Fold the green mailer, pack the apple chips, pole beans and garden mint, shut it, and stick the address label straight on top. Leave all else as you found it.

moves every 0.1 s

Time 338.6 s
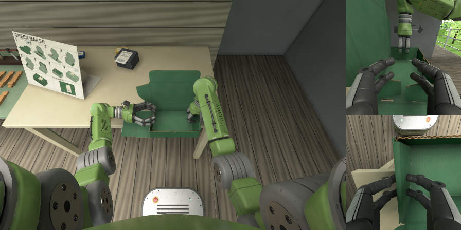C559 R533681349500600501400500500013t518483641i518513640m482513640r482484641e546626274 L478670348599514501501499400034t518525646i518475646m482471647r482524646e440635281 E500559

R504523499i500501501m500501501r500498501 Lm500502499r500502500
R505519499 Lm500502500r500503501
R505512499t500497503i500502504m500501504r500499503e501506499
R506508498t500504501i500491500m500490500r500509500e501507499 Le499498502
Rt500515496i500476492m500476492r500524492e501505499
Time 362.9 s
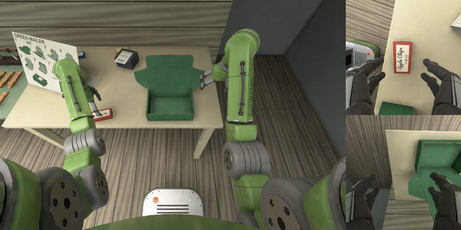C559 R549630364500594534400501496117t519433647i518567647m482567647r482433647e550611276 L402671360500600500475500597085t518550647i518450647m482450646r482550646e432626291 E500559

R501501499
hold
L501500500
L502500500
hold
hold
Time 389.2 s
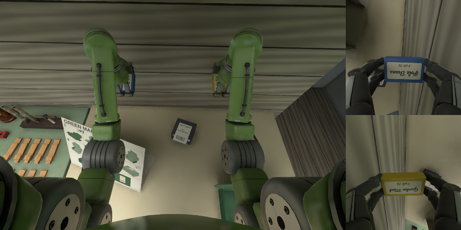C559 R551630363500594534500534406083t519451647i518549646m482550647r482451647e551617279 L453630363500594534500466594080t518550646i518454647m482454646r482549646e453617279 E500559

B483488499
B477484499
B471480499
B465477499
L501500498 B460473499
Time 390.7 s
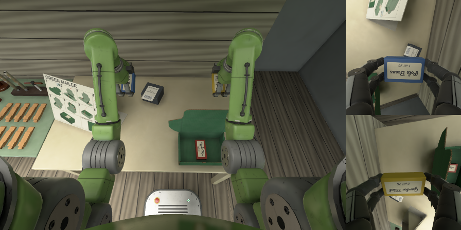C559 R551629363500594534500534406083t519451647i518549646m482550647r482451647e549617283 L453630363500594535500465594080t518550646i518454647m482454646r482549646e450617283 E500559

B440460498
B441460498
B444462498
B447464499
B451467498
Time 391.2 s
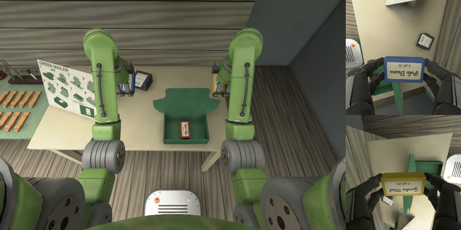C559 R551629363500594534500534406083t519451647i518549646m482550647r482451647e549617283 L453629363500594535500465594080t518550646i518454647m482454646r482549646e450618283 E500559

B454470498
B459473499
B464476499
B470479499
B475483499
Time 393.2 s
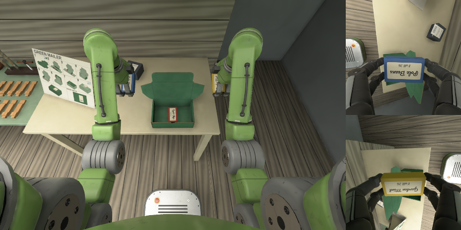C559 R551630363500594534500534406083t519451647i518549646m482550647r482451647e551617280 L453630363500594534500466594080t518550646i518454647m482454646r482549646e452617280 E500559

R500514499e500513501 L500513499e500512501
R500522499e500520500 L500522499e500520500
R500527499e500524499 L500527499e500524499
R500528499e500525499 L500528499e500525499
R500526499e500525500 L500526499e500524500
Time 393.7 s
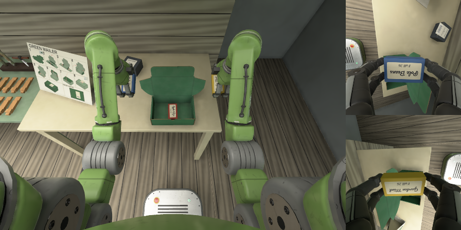C559 R551631363500594534500534406083t519451647i518549646m482550647r482451647e551616279 L453631363500594534500466594080t518550646i518454647m482454646r482549646e452617279 E500559

R500524498e500523501 L500523499e500523501
R500519499e500519501 L500518499e500519502
R500511499e500512502 L500510499e500512502
hold
hold
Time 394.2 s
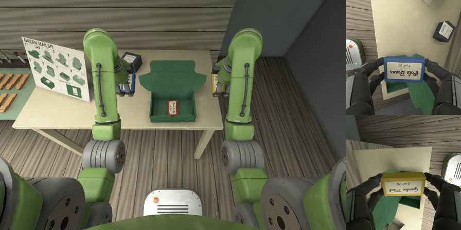C559 R551630363500594534500534406083t519451647i518549646m482550647r482451647e551617280 L453630363500594534500466594080t518550646i518454647m482454646r482549646e452618280 E500559

L500501498
hold
hold
R501516502496500502500 L510514503497500501500
R502539506490499505500 L524534510492499503500e512501510
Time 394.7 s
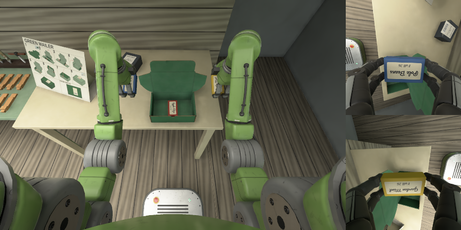C559 R551634364498595530499530405083t519451647i518549646m482550647r482451647e551618281 L456634365499595531501469595080t518549646i518454647m482454646r482549646e453618281 E500559

R504556510486498506500 L535549515489499505500e517501515
R504560511484498507500e503506510 L538553517488499505500e519502520
R503560511484499507500e507504523 L539554516489499505500e511501513
R503559510485499507500 L538552515489499505500
R502544506489499506500 L537552514489499505500
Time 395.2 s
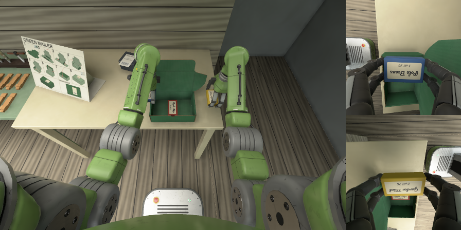C559 R552664368486599502500502400083t519451647i518549646m482550647r482451647e554619291 L475661372489599509500491600080t518550646i518454647m482454646r482549646e463616291 E500559

R501520502 L538551516489499505500
R501504499 L528539511492499504500
L513517504
L503503499
hold
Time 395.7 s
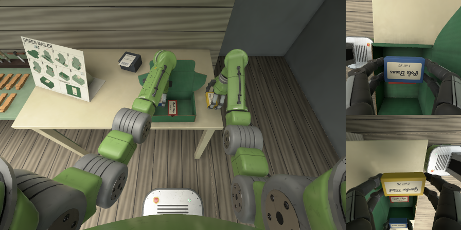C559 R552666369484599500500500400083t519451647i518549646m482550647r482451647e555620293 L484673376484599499499501600080t518550646i518454647m482454646r482549646e470612302 E500559

hold
hold
hold
R499502501 L500501501
hold
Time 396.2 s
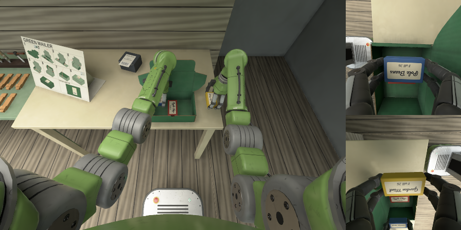C559 R552667369484599500500500400083t519451647i518549646m482550647r482451647e555620293 L484674376485599500499500600080t518550646i518454647m482454646r482549646e470612302 E500559

hold
hold
L499520498
L498540498
L498545498
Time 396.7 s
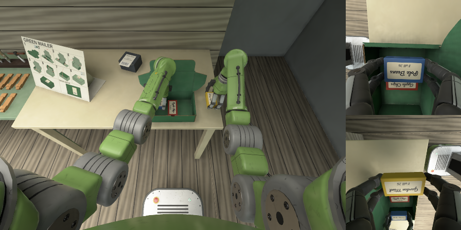C559 R552667369484599500500500400083t519451647i518549646m482550647r482451647e555620293 L484684376484599499499501600080t518550646i518454647m482454646r482549646e470615303 E500559

L499537499
L499528499
L499522499
L500517499
L499514498
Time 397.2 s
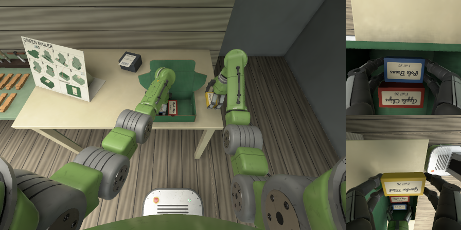C559 R552667369484599500500500400083t519451647i518549646m482550647r482451647e555620293 L483696376485599499499500600080t518550646i518454647m482454646r482549646e471617304 E500559

L500508499
L499504499
hold
hold
L500500499
hold
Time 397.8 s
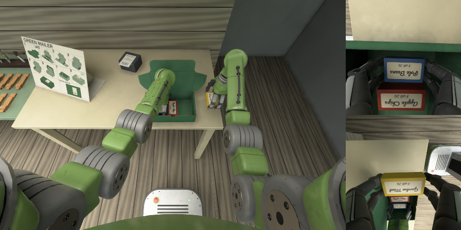C559 R552667369484599500500500400083t519451647i518549646m482550647r482451647e555620293 L483697376485599499499500600080t518549646i518454647m482454646r482549646e471617304 E500559

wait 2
Lt500490500i500514500m500514499r500485500
Lt500498500i500502500m500502500r500497500
Lt500501500i500499500m500499500r500501500
Lt500502500i500499500m500499500r500501500
L499501499t500502500i500499500m500499500r500502500
Lt500502500i500498500m500498500r500502500
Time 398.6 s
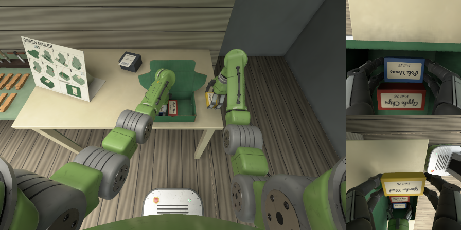C559 R552667369484599500500500400083t519451647i518549646m482550647r482451647e555620293 L483697376485599500499500600085t518552646i518452647m482452646r482551646e471618304 E500559

Lt500506500i500492500m500491500r500507500
Lt500506500i500490500m500487500r500507500
Lm500488500
Lm500492499r500502500
Lm500498500
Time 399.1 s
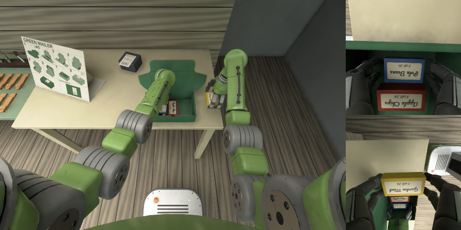C559 R552667369484599500500500400083t519451647i518549646m482550647r482451647e555620293 L483698376485599500499500600101t518558646i518442647m482438646r482558646e471618304 E500559

Lm500503500
L500492499
L500472499
L500455499
L500447497
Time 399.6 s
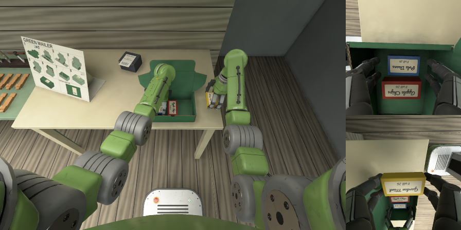C559 R552667369484599500500500400083t519451647i518549646m482550647r482451647e555620293 L483687376485599500499499600101t518558646i518442647m482441646r482559646e470617302 E500559

L500448490
L500454478
L500466472
L500482481
L499495493
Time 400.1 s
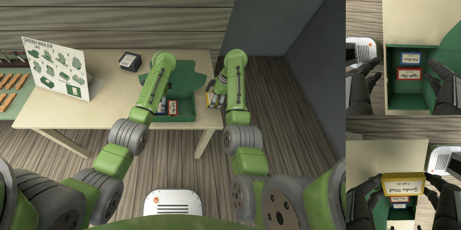C559 R552667369484599500500500400083t519451647i518549646m482550647r482451647e555620294 L484667368485599501500499600101t518558646i518442647m482441646r482559646e469614294 E500559

L499501499
hold
R491501501 L496492502500500498500t500496500i500504500m500505500r500495500
R469501505 L487471507500500493500t500490500i500510500m500511500r500489500
R450502509 L478453513501500488500t500489500i500512500m500513500r500487500
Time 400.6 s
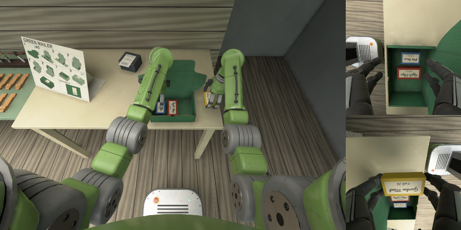C559 R546667370484599500500500400083t519451647i518549646m482550647r482451647e553619294 L481662369489599500499500600092t518554646i518446647m482446646r482554646e466612295 E500559

R441503511 L473447518501500486500t500492500i500512500m500513500r500487500
R443507511 L471452524501500486500t500495500i500512500m500513500r500487500
R449515510 L468461532500500486500t500496500i500512500m500512500r500488500
R462519507 L466473540501500486500t500494500i500512500m500512500r500488500
R481513503 L465486546501500487500t500493500i500512500m500512500r500488500
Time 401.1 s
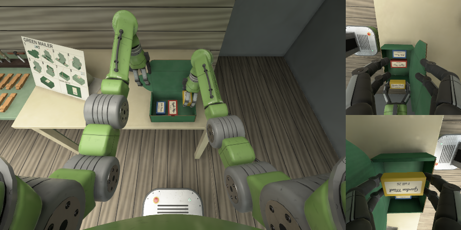C559 R520672376485599500500500400083t519451647i518549646m482550647r482451647e542618300 L467639384514599501499499600063t518543646i518464647m482465646r482534646e455596308 E500559

R495504500 L470496541502500489500t500490500i500511500m500506500r500494500
L483499522502500494500t500488500i500505500m500505500r500495500
R501500498 Lt500488500i500504500m500504500r500497500
R501500498500499500500 Lt500498499i500506498m500506499r500494499
L502501498t500499500i500501500m500501500r500499500
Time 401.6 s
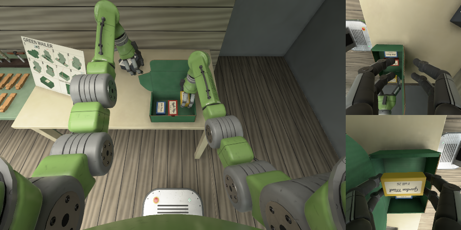C559 R519674376484599500501500400083t519451647i518549646m482550647r482451647e541618300 L459638394524597502499498600037t518528646i518475646m482475646r482525646e448589317 E500559

L501501500t500498500i500502500m500501500r500499500
Lt500491499i500509498m500509498r500492498
R501508500 Lt500498500i500499500m500499500r500501500
R502527499500501500500 Lt500500501m500497501r500502501
R502541498 Lt500502501
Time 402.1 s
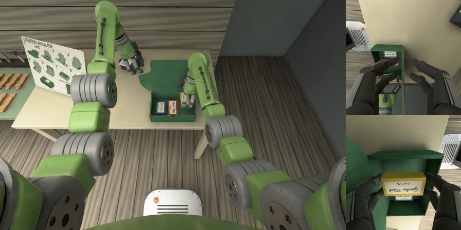C559 R519678376485599500501500400083t519451647i518549646m482550647r482451647e542619300 L459638395524597502499498600031t518525646i518478646m482477646r482523646e448589317 E500559

R501541498
R500533499 Lr500501500
R500526499
R500520499
R500516499
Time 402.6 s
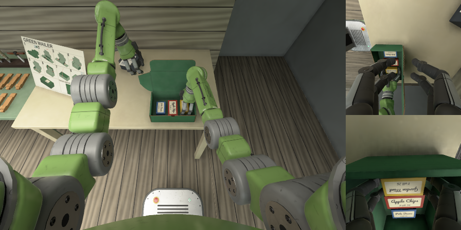C559 R519695376484599499501499400083t519451647i518549646m482550647r482451647e541623301 L459638395524597502499498600034t518525647i518475646m482475647r482525646e448589317 E500559

R500512499
R501507499
hold
hold
Rt500513500i500479499m500480499r500520498
Rt500505500i500491500m500491500r500508500
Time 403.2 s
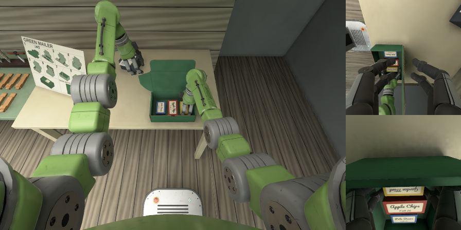C559 R519698376485599500500500400083t519450647i518550646m482550647r482451647e541623301 L459638395524597502499498600034t518525647i518475646m482475647r482525646e448589317 E500559

Rt500499500i500501500m500501500r500499500
Rt500499500
Rt500499500i500502500m500502500r500499500
Rt500499500i500502500m500502500r500499500
Rt500496500i500505500m500504500r500497500
R500502498t500490500i500511501m500509500r500490500
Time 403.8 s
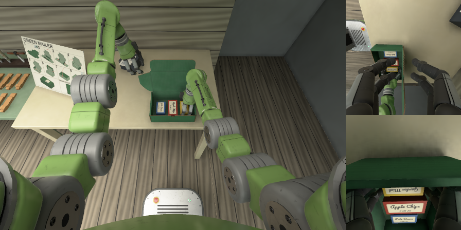C559 R519698376485599500501500400092t519445647i518553646m482555647r482446647e541623301 L459638395524597502499498600034t518525647i518475646m482475647r482525646e448589317 E500559

Rt500492500i500512500m500507500r500492500
Rt500496500i500511500
Ri500507500r500499500
hold
R500500499t500501500i500501500
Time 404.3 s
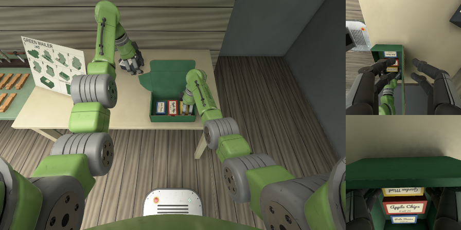C559 R519698376485599500501500400111t519438647i518566646m482560647r482439647e541623301 L459638395524597502499498600034t518525647i518475646m482475647r482525646e448589317 E500559

R500483499i500499500
R500461499t500503500i500501500m500498500r500502500
R500447498t500508500i500493500m500493500r500507500
R501445496t500511500i500488500m500488500r500512500 L500500498
R501449485i500488500m500488500r500512500
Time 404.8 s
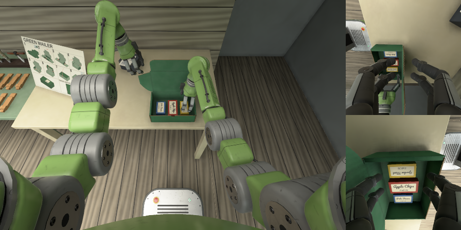C559 R519676375484599501500501400092t519449647i518557646m482551647r482448647e542620299 L459638395524597502499498600034t518525647i518475646m482475647r482525646e448589317 E500559

R501456472t500505500i500488500m500488500r500512500
R509454476500500501500t500503500i500488500m500488500r500512500
R519446492500500503500t500504500i500488500m500488500r500512500
R526442507500499503500t500506500i500488500m500488500r500512500
R529444514500499503500t500508500i500488500m500488500r500512500
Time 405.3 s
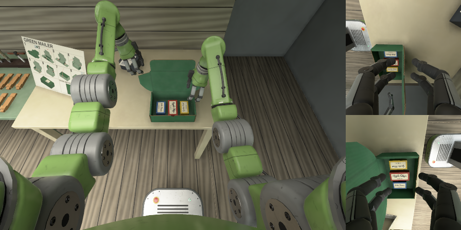C559 R527649370481598502501503400067t519456647i518539646m482533647r482466647e545613294 L459638395524597502499498600034t518525647i518475646m482475647r482525646e448589317 E500559

R531456527500500503500t500509500i500488500m500490500r500511500
R533470540501500503500t500511500i500488500m500495500r500505500
R532484551501500503500t500512500i500495500m500497500r500504500
R529493554501500503500t500511500i500495500m500498500
R520498538502500501500t500504499i500492498m500491498r500509498
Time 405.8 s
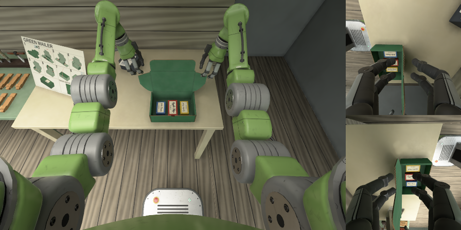C559 R543638392475597501501502400037t519473647i518527646m482525647r482475647e554595314 L459638395524597503499498600034t518525647i518475646m482475647r482525646e448589317 E500559

R509499516t500501500i500499500m500499500r500501500
Rt500503499i500497499m500497499r500503499
Rt500509499i500491498m500491498r500509498
Rt500499500i500501500m500502500r500498500
Rt500498501i500504501m500505501r500495501
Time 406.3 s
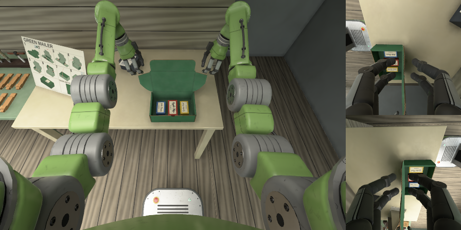C559 R544638395476597504501504400029t519476646i518521645m482520645r482480645e555593317 L459638395524597502499498600034t518525647i518475646m482475647r482525646e448589317 E500559

R499507500t500502501i500501502m500502502r500498502 L502506500t500495500i500504500m500505500r500496500
R495518500500499500500t500504500i500496500m500496500r500504500 L505518499r500495500
R493527499t500501500i500500501m500500501r500501500 L508527498501499500500t500499500i500501500m500501500r500499500
R493527498500499500500t500501500i500498500m500498500r500502500 L507527497t500495498i500507498m500507498r500493498
R494523498501499500500t500507498i500491497m500491497r500509497 L506523497t500498500i500501500m500502500r500499500
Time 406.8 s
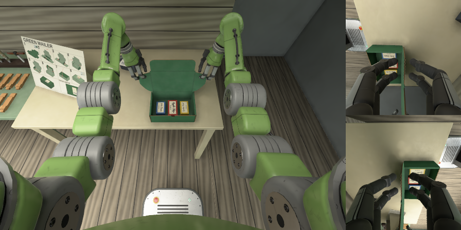C559 R541648395476597503502503400025t519479646i518521646m482520647r482481646e554598316 L462648394524597503499497600022t518519646i518481645m482481646r482519646e449595316 E500559

R495520499501499500500t500501500i500498500m500498500r500501500 L506519498501500500500t500494498i500507498m500509497r500492498
R496515499t500504499i500494498m500494498r500506498 L505515498t500499501i500501501m500501501r500499501
R498508499t500501501i500500501m500500501r500500501 L502508499t500497501i500502501m500503501r500497501
Rt500503501i500498501m500497501r500502501 L500503499t500498501i500502501r500498501
Rt500503501i500498502r500501502 Lt500495500i500504500m500504500r500496500
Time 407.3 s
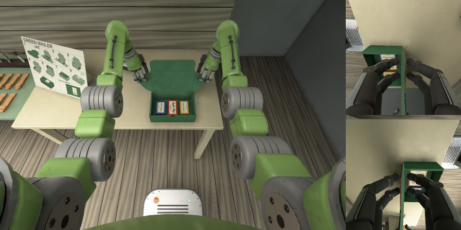C559 R540653395476597503503504400015t519484646i518515646m482514646r482485646e553601316 L463653394524597504499497600015t518515647i518484646m482485647r482515646e450599315 E500559

Rt500504501i500497501m500496501r500503501 Lt500495500i500504500m500505500r500495500
Rt500505500i500495500m500495500r500504500 Lt500495500i500504500m500505500r500496500
Rt500506500i500494500m500495500r500505500 Lt500495500i500504500m500505500r500496500
Rt500506500i500495500m500495500r500505500 Lt500495500i500504500m500505500r500495500
Rt500505500i500495500m500495500r500505500 Lt500495500i500504500m500505500r500495500
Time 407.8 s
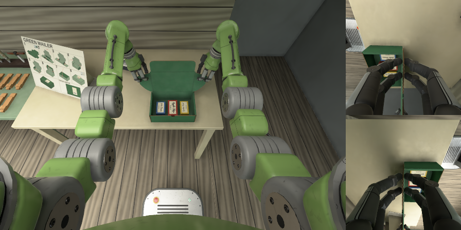C559 R540653395476597504503504400001t519492647i518509647m482508647r482490647e553601316 L463653394524597504499497600002t518508647i518490646m482491647r482509647e450599315 E500559

Rt500501499m500498499r500501499 Lt500501500i500504500m500500499r500495500
Rt500506497i500491496m500492496r500508496 Lt500498499i500501499m500503498r500498499
Rt500511494i500484491m500485492r500516492 Lt500492496i500508496m500511495r500491495
Rt500514493i500480489m500481490r500520490 Lt500487494i500515493m500518492r500485492
Ri500481490m500482491 Lt500485493i500519491m500521490r500481490
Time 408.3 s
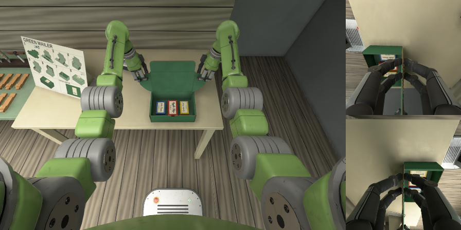C559 R540653395476597503503504400000t519493646i518507646m482506646r482492646e553601315 L463653394524597504499497600000t518506646i518492646m482493646r482507646e450599315 E500559

R500499496501503500500 L500500496501496500500i500518491
R500500491502513501500 L501500491502486499500t500487493
R499500486503522502500e499527477 L501500485503478498500
R498500483503526502500 L502501483503475498500
R498501483503526502500 L503502484503475498500
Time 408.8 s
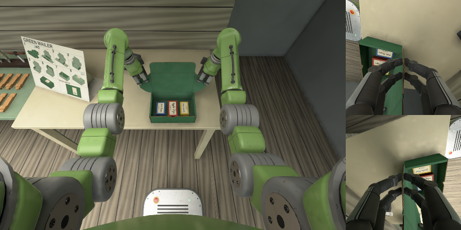C559 R539653390477596515471508405000t519493646i518506646m482506646r482493646e552611307 L464653390523596516468492594000t518506646i518493645m482493646r482506646e451607305 E500559

R497502485503526503500 L504502485503475498500
R496503486503526503500 L505503486503475497500
R495504487503526503500 L506504487503475496500
R494504487503525504500 L506504487503475496500e505517476
R493504487503525504500 L507504487503475496500e506516477
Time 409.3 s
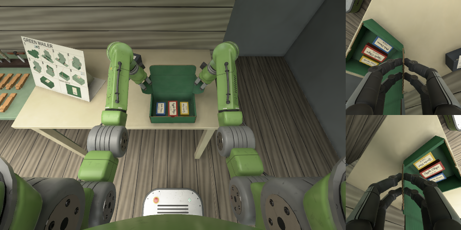C559 R537654384483594531431511428000t519493646i518506646m482507646r482493646e550621293 L466654383517594531429490570000t518506646i518493645m482493646r482506646e453616291 E500559

R493504488503526504500 L507504488503475496500e506514478
R492504489503526505500 L508505489503475496500e506511479
R492505490503525505500 L508505490503475495500e506509480
R491505490503525505500 L509506490503475495500e506508482
R491505491503526505500 L509506491503475495500e506508485
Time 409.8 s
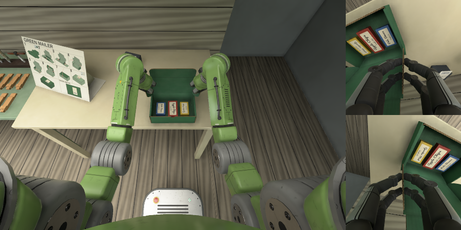C559 R533656379492591542406507468000t519493646i518506646m482506646r482493646e547627282 L470656379507590542405493530000t518506646i518493645m482493646r482506646e456623281 E500559

R491506492503526506500 L509506492503475494500
R491506493503525506500i500483491m500481490r500517492 L509506493503476494500
R491506493504525506500 L510507493504476494500
R492508491506523506500 L509510491506478494500
R493513487511518506500 L507514487511483495500
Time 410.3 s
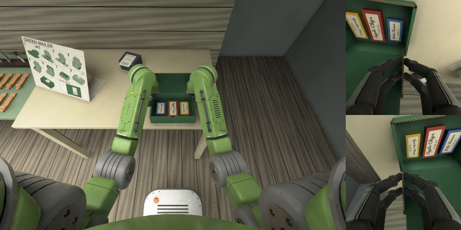C559 R529658375503586551401497511000t519493646i518506646m482506646r482493646e544630274 L474658375497585552401504488000t518506646i518493645m482493646r482506646e459626273 E500559

R495518483515512505500 L505520482516489496500
R498525479520505502500 L502526479520496498500
R501529479523500499500 L500530479522501501500
R502533480524496497500 L498534481523504503500
R503535484524495496500 L497536484524505504500
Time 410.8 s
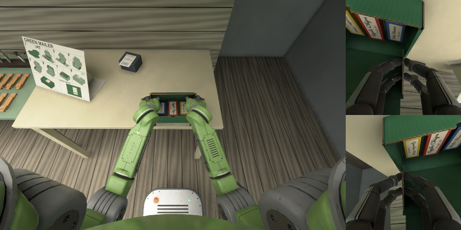C559 R529668367504559580401490513000t518493646i518506646m482506646r482493646e550642248 L474668367496559581401510488000t518506646i518492646m482493646r482506645e453638247 E500559

R505537487524494495500 L496537487524505506500
R503533490520494494500 L497534490520506506500r500484492
R501522494511496496500 L499523495510504504500
hold
hold
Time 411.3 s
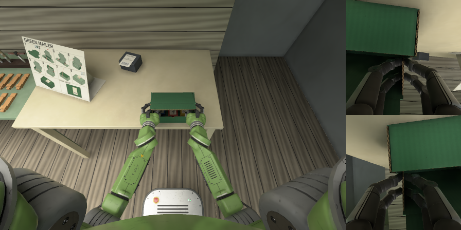C559 R529676364502537593400494504000t518493646i518507646m482506645r482493646e555646234 L474676364498537593400506496000t518506646i518492646m482493646r482506645e448643234 E500559

hold
R500502501500500500500 L500502501500500500500
hold
hold
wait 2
R500501500500500500500 L500501500500500500500
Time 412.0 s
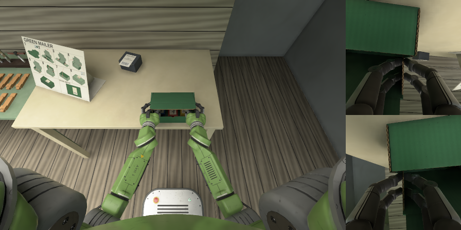C559 R529676364502536593400494504000t518493646i518507646m482506645r482493646e555646234 L474676363498536593400506496000t518506646i518492646m482493646r482506645e448643234 E500559

hold
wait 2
Rt500508496i500489494m500489495r500510495 Lt500491496i500511495m500512495r500490496
Rt500501499i500498499m500498499r500502499 Lt500499499i500502499m500502499r500498499
Rt500499500i500501500m500501500r500499500 Lt500501500i500499500m500499500r500501500
Rt500499500i500502500m500501500r500499500 Lt500501500i500498500m500499500r500501500
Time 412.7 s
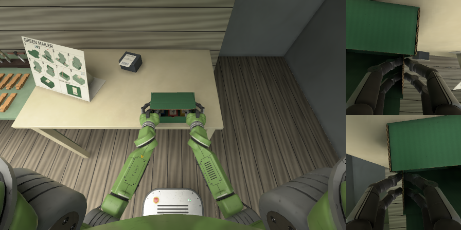C559 R529676363502536593400494504000t518491647i518508646m482508646r482491646e555646233 L474676363498536593400506496001t518508647i518492646m482491646r482508646e448643233 E500559

Rt500499500i500502500m500502500r500499500 Lt500501500i500498500m500498500r500501500
Rt500498500i500503500m500502500r500498500 Lt500502500i500497500m500498500r500502500
Rt500492500i500508500m500508500r500492500 Lt500508499i500492500m500493500r500508500
Rt500490499i500508500m500508500r500491500 Lt500510499m500492500r500510500
Rt500491499r500494500 Li500495501r500507501
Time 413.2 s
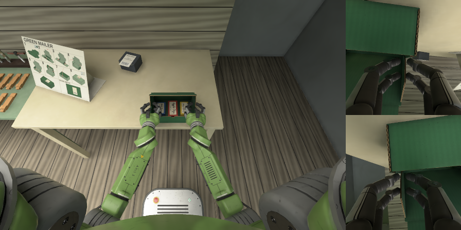C559 R529676363502537593400494504015t518484646i518515646m482514646r482484646e555646233 L474676363498536593400506496016t518516646i518485646m482485646r482515646e448643233 E500559

Rm500504501 Lt500502500
R503497493496500498500t500501500i500502500 L498498493497500501500
R510490476490500495500 L493491477491500504500i500499500
R518486468485499491500t500503501 L485487469486501508500
R527488479479498486500 L476489480481501512500
